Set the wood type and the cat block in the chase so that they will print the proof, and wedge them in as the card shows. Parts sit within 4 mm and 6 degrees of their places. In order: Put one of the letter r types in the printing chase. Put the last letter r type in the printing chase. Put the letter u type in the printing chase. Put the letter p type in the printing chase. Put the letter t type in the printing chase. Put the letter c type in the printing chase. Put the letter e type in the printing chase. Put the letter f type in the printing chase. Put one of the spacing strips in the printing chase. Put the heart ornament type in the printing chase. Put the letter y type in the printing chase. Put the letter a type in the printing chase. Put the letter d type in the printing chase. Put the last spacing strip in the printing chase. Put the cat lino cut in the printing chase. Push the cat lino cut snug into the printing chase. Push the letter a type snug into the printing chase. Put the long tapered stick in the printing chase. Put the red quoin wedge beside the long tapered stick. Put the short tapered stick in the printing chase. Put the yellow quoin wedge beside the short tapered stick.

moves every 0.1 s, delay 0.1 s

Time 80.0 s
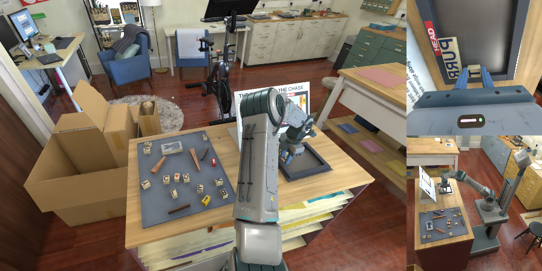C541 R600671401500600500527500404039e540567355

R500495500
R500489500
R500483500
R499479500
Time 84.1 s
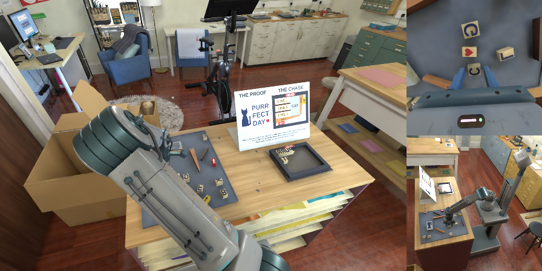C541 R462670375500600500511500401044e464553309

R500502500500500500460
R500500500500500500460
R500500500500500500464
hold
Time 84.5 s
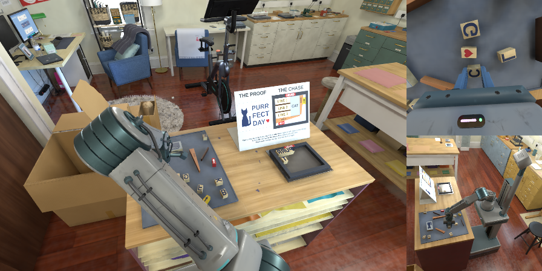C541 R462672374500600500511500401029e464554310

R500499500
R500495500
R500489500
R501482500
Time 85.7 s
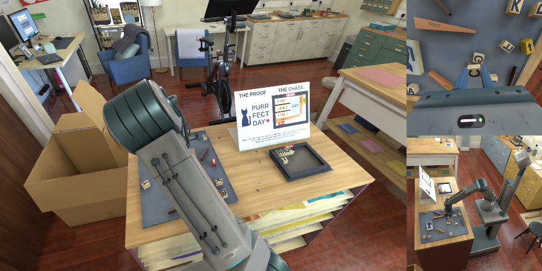C541 R482658378500600500556500417029e478542311

R557500511499459500500e537492521
R557500511499459501500e538493520
R557500511500459501500
R557500512500459500500
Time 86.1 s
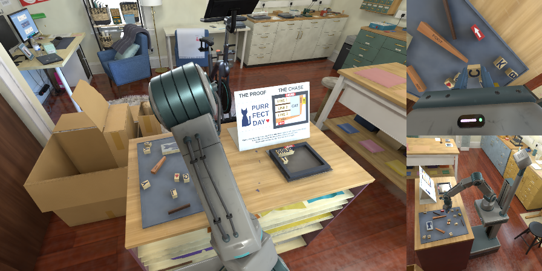C541 R505659383500600500592500461029e493539320

R557500512500459500500
R556499512500459500500
R556499511500459500500
R556500511500459500500
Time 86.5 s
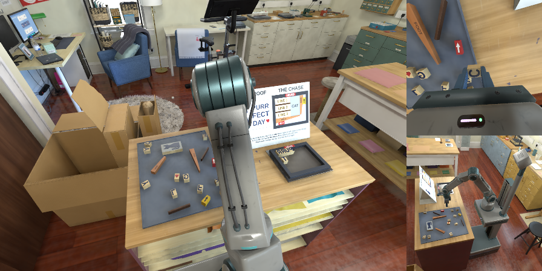C541 R526659387500600500599500511029e510538327

R557500511500459501500
R557500511500459501500
R557500511501459501500
R556501512501459500500e538509509
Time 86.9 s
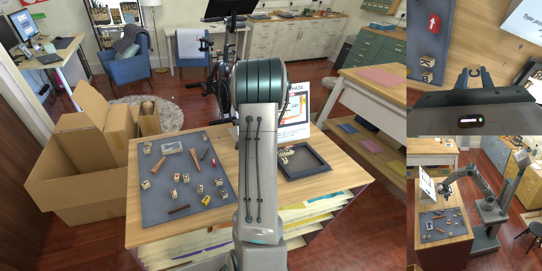C541 R552658392500600500572500570029e527539332

R556500512501459500500e538511508
R556500512500459500500e539513507
R557500511500460500500e541515505
R557501511501462500500e541517505
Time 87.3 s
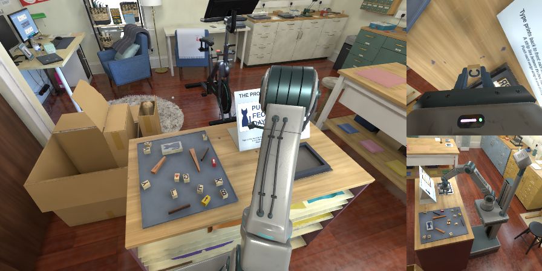C541 R575659397500600500521500598029e543544335

R556502511501466500500e540519504
R552503510501474500500e536521505
R547504509500482500500e530521505
R535504507500491500500e522518505
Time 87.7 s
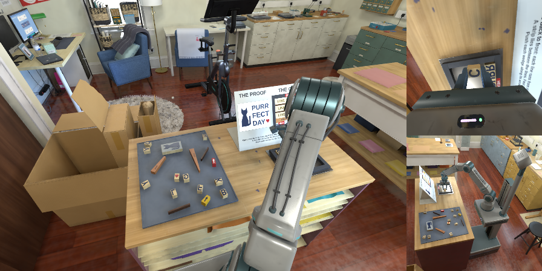C541 R595659400500600500481500598029e559552337

R524503505e514513504
R511502503e506506503
Re502502501
R500500500
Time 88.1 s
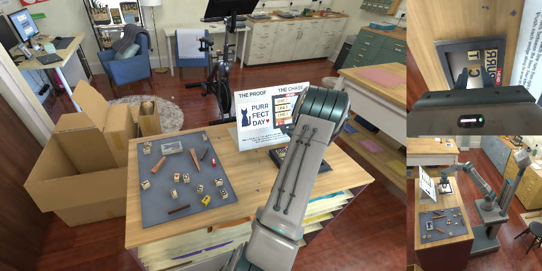C541 R606661402500600500474500596029e566558339

hold
hold
R500500500500499500500
hold
hold
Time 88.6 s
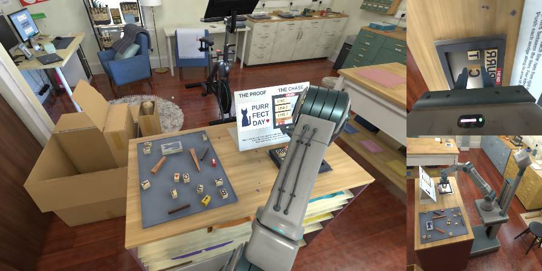C541 R606660402500600500473500596029e566557339

R499507500
R499514501500499500500
R499519501
R500517500
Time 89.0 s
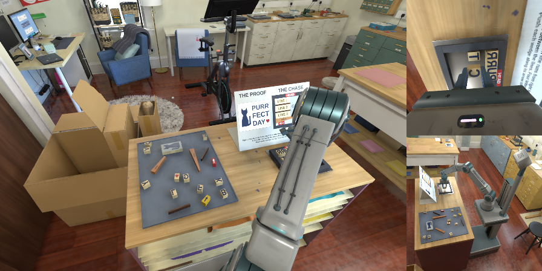C541 R606663403500600500472500596029e567559340

R499514499
R498511500
R497508500
R497506500
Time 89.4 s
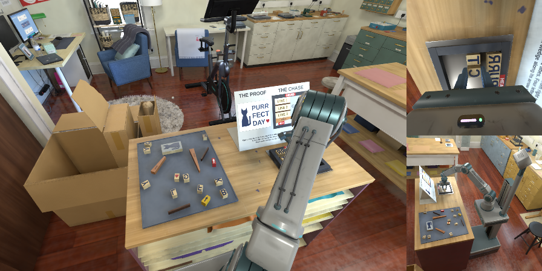C541 R606669403500600500472500596029e568562341

R498503500
R499502500500500500510
R500502500500500500504
R500500500
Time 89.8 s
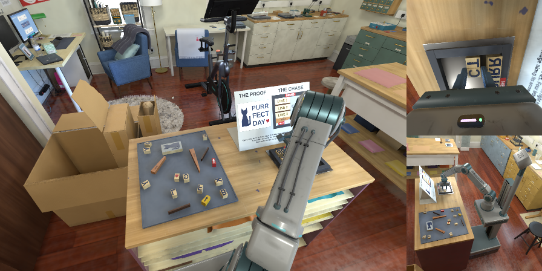C541 R605671403500600500472500596034e568562342

R500495499
R500489499
R500483500
R499478500
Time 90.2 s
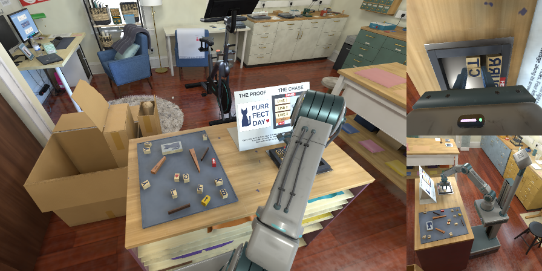C541 R605669402500600500472500596033e567561341

R492477497
R481480492
R465483486500501500500
R451486481500502500504e470469486
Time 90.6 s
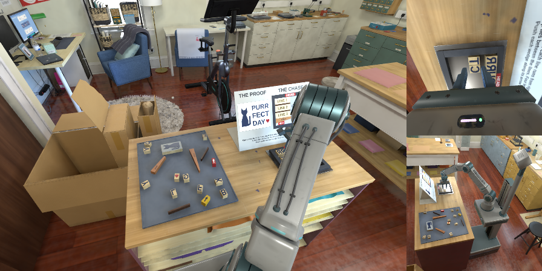C541 R603662402500600500472500596033e564555338

R441492478500502500500e465470485
R437497478500502500507e466474486
R437500481499502501500e468480488
R439499485499502501504
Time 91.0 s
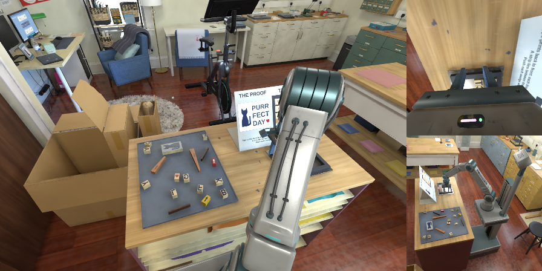C541 R579657393501600501475499597040e551543332

R441500491499502500500
R443500497500502500500
R446500504500502500500
R449500510500502500500
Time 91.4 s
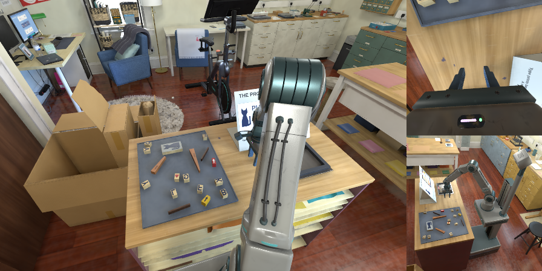C541 R557657389500600500477500597044e539538329

R452500517499502500500
R454500524499502500500
R457500533500502500500
R460501539500502500500
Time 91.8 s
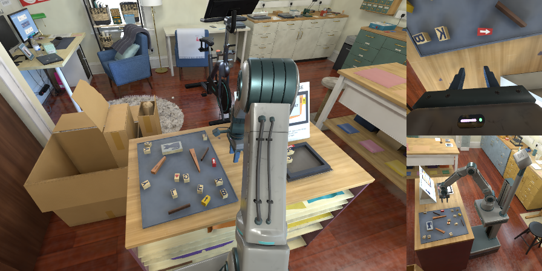C541 R534657396500600500481500598044e529539332

R463501545500502501500
R465501550500502501500
R468501555501502500500
R469503559501502500500
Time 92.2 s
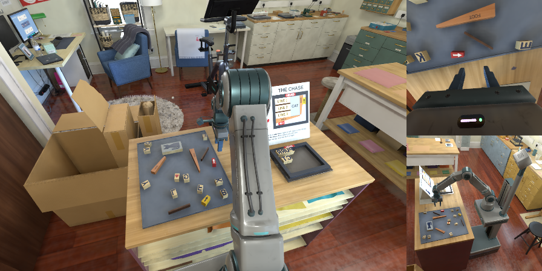C541 R521657411500600499483501599044e522549342

R472505559501502500500
R477506554
R483506541500501500500
R489506528
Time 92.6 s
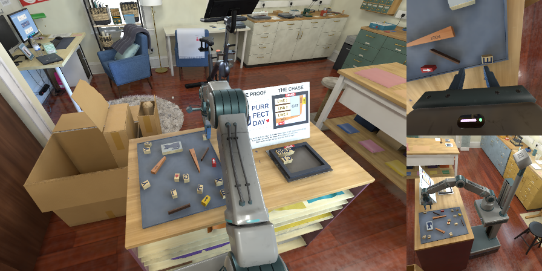C541 R507659437500600500486500599044e516569356

R495504515501501500500
hold
hold
hold
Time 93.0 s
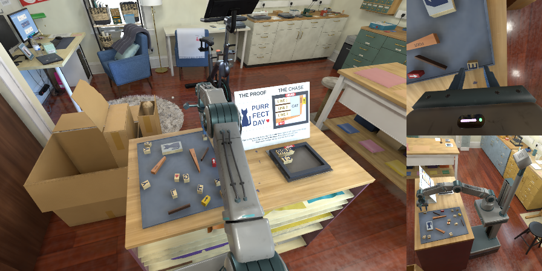C541 R504660445500600500487500599044e515581361

hold
R502511498500498500500
R503522497500497500500
R502526498
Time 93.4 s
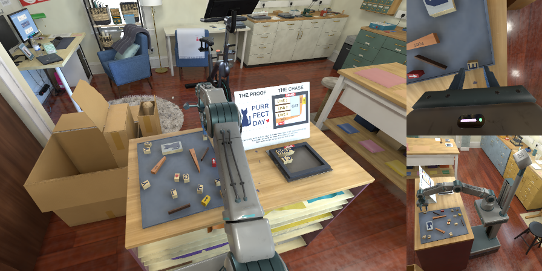C541 R504662445500600500486500599044e515580361

R501520499
R500513499
R500508500
R500505501
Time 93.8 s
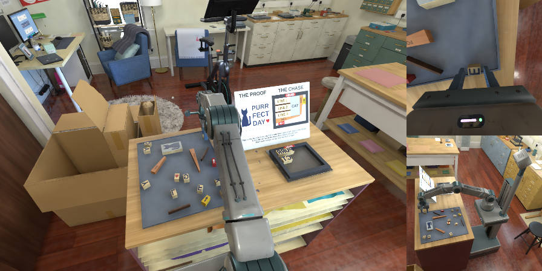C541 R505670444500600500485500599044e515583362

R500502500500500500460
R500500500500500500460
R500499500500500500471
hold
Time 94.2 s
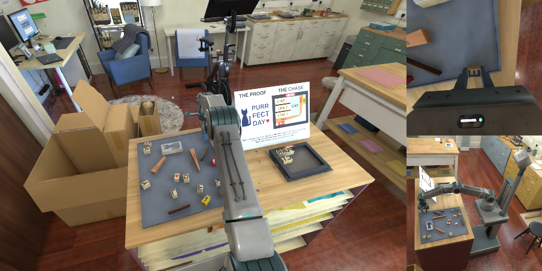C541 R505672444500600500485500599029e515584362

hold
R500495500
R500489500
R500481500e497490496
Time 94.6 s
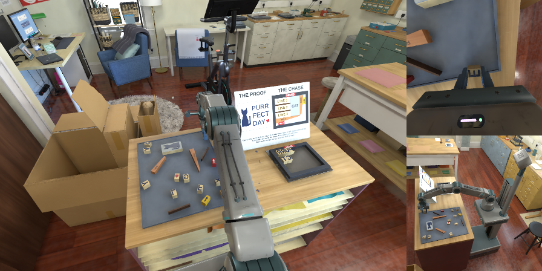C541 R505670444500600500485500599029e515584362

R501477498
R504478490500499500500
R509482479
R516486462
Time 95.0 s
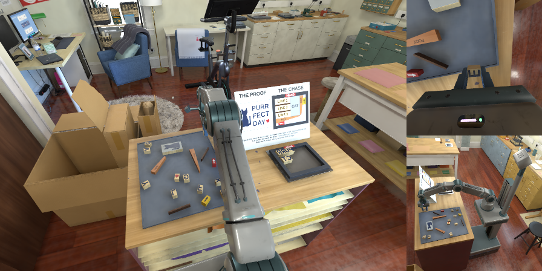C541 R506663443500600500484500599029e515578359

R522489448500499500500
R528493438500498500500
R532497434499498500500
R535500436499498500500
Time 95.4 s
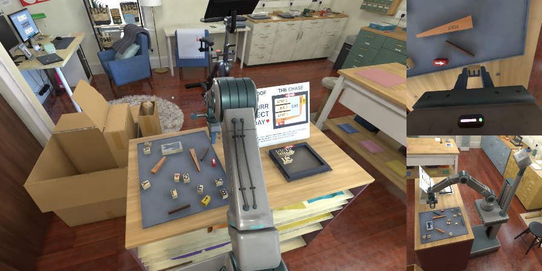C541 R515659420500600501482499598029e519556348

R536500441499498500500
R539500448e516474472
R541500455499499500500
R544500464499498500500
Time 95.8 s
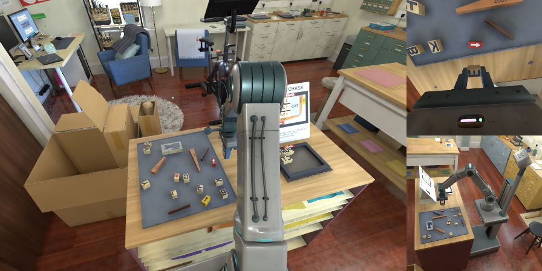C541 R531659397500600501480499598029e527541334

R547499471499498500500
R550500480499498500500
R552500488500498500500
R556500497
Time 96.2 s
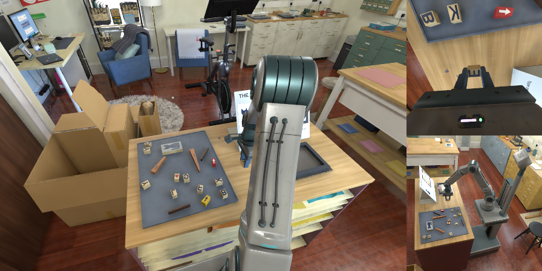C541 R550659386500600500477500597029e536536328

R559500504500499500500
R561500511500498500500
R563501517
R566501524500498499500
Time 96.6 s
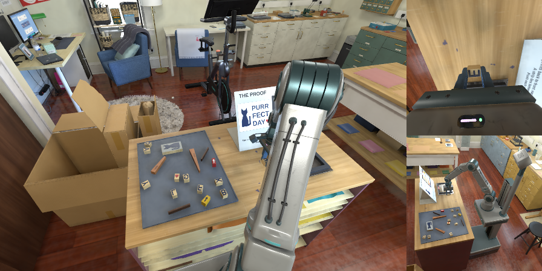C541 R571659387500600500475500597029e548540328

R567502528e532530519
R564503530501499500500e531534520
R558504528501499500500
R544504523
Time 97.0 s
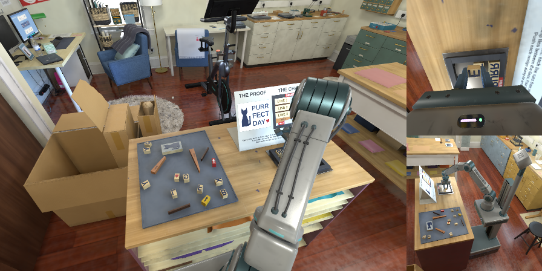C541 R601659399500600500473500596029e562551335

R529504516
R514503508
hold
hold
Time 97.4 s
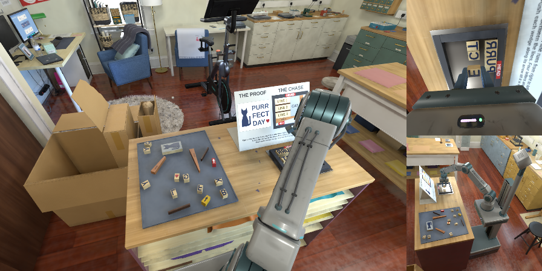C541 R612661404500600500472500596029e569561340

R499499500500499500500
hold
hold
R500507500
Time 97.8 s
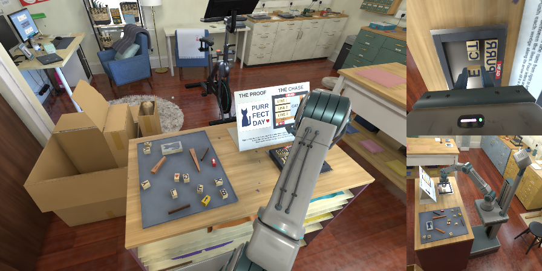C541 R612661404500600500472500596029e569561340

R500515500
R500519500
R500517500
R498513499
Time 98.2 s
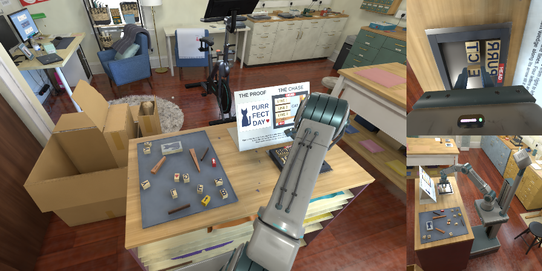C541 R612666404500600500472500596029e570563341

R496511499
R496508499
R496506500
R498503500
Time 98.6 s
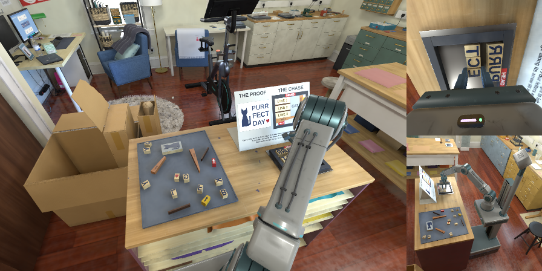C541 R611671404500600500472500596029e571565342

R499502500500500500510
R500501500500500500504
R500499499
R500495500
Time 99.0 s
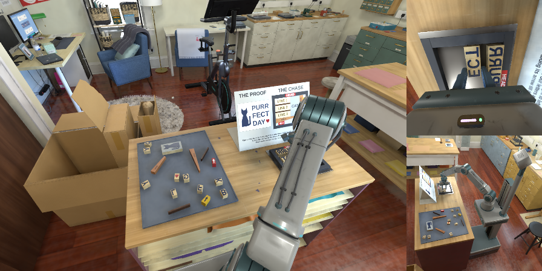C541 R610671404500600500472500596033e570565342

R500489500
R500483500
R498479499
R491478497500501500500
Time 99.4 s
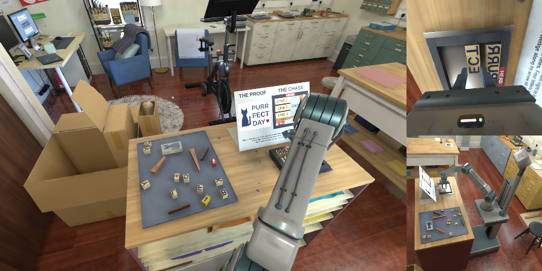C541 R610666404500600500472500596033e570563341

R481479493500502500500
R466483487500504500500
R453487483500506500504
R442492479500507500500
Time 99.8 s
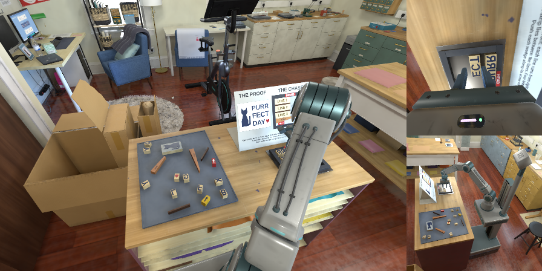C541 R600659400500600500476500597033e564555337

R436496477499507500504
R434499475499507500500e462474487
R435500476499507500504e462477486
R435500476500508500500e464480485
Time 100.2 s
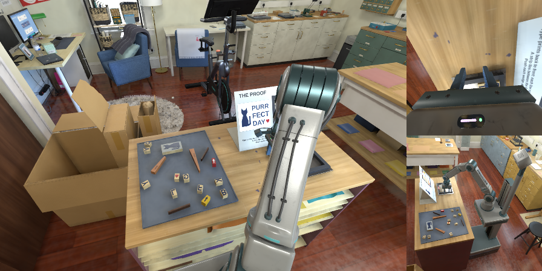C541 R574658391501600500486500599044e550542331

R435499476500508500500e466482484
R435499475500507500500e467484484
R435500476499507500500e468487484
R435500476499507501500e469489484
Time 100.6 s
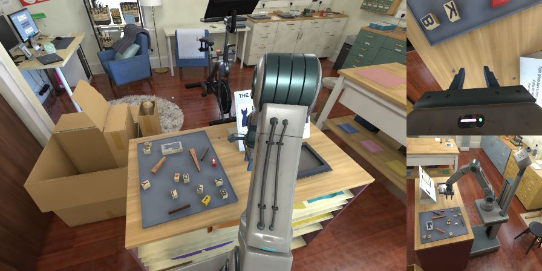C541 R548657381501600501496499600044e536535325

R435500476499507501500
R435501475500507500500
R436502476500506500500
R439503478500505500500
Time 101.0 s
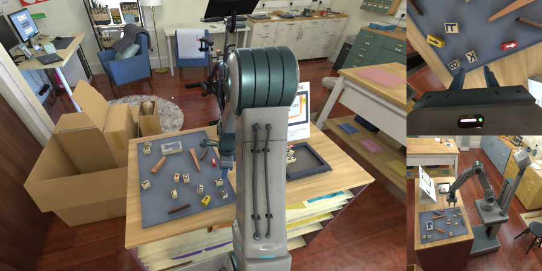C541 R521658371500600500507500600044e523530318

R446505480
R459506484500502500500
R473506489
R486503495
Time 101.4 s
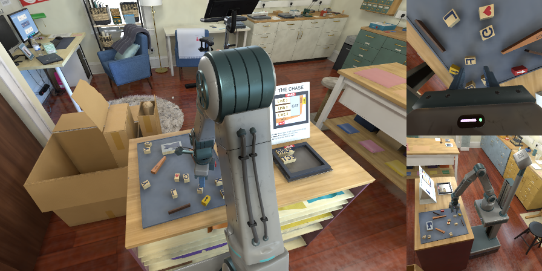C541 R502659365501600501511499599044e513530315

hold
hold
R501500500
hold
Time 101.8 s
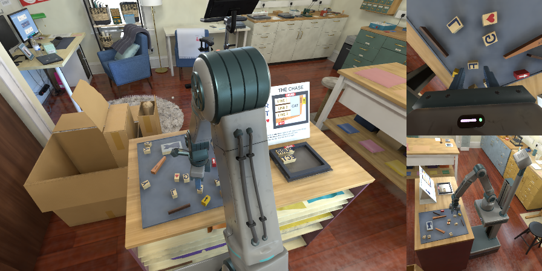C541 R498660363500600500511500599044e511530315

hold
R501511498500501500500
R501522497500502500500
R501526498
R500520499
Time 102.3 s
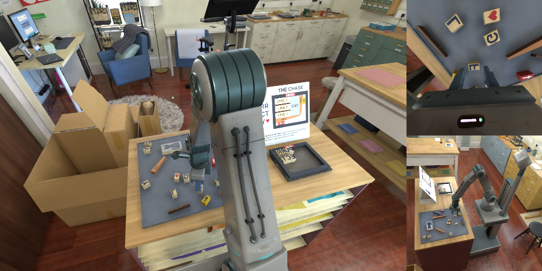C541 R498665363500600500512500599044e510532318

R500513499
R500508500
R500505500
R500502500500500500460
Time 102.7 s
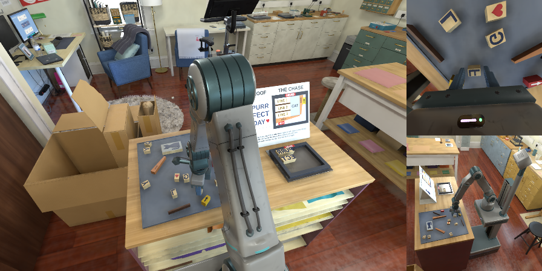C541 R498671362500600500513500599044e508535323

R500501500500500500460
R500500500500500500467
hold
R500499500
R500495500
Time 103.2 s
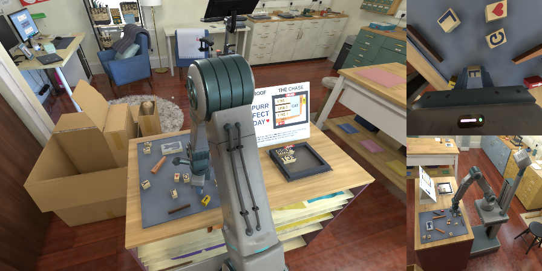C541 R498672362500600500513500599029e508535323

R500490500
R500482500
R502477500500501500500
R508478503500506500500
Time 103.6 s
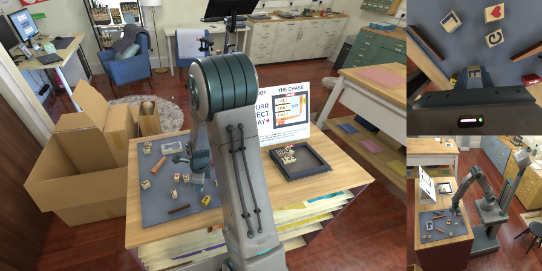C541 R498668362500600500513500599029e509533320

R516482506499512500500
R529487511499521500500
R540490516500529500500
R549495519500536500500
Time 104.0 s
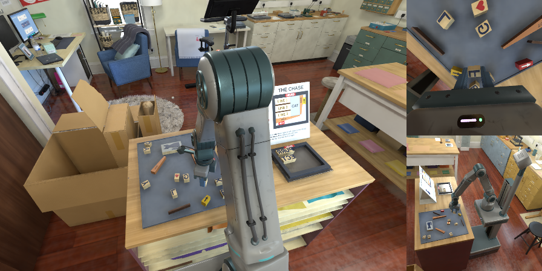C541 R505660365500600500529500596029e513530315

R554498520500539499500
R556500521500541499500e508507515
R555500520500541499500e508508517
R555501521500540499500e509510519
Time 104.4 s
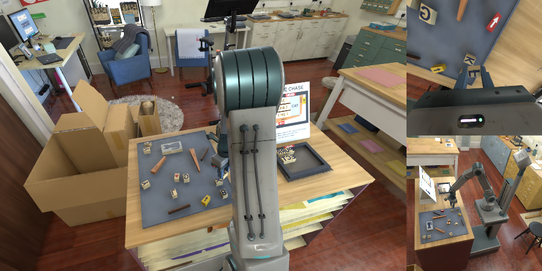C541 R526658373500600500574500567029e518531319

R556501521501540499500e511512520
R556500521501541500500e511514521
R555500520500541500500e512516523
R555500520500540499500
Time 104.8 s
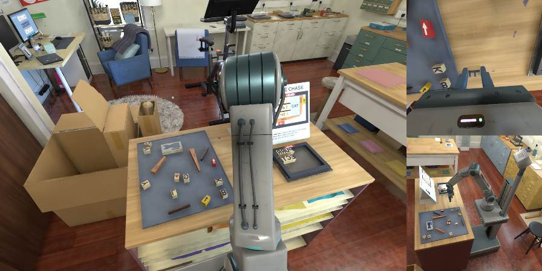C541 R546659380500600500598500522029e522536327

R555500521500540499500
R555500521500541500500
R555501521500541500500
R555501521500540499500
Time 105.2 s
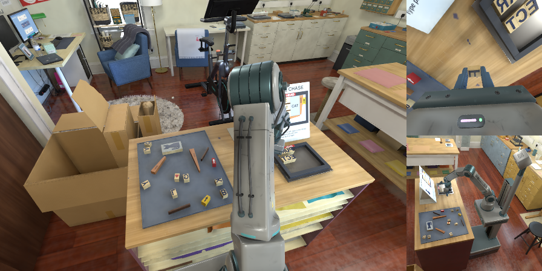C541 R572658389500600499591500458029e528544338

R555500520501540499500
R555501520501538499500
R555502520501534500500
R551504520500526500500
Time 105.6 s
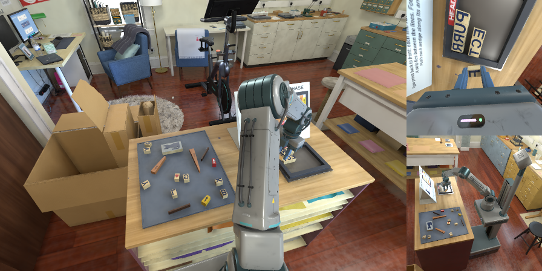C541 R595659398500600500553500415029e537556348

R546504517500517500500
R535504513500508499500e523527510
R524503508
R511502505
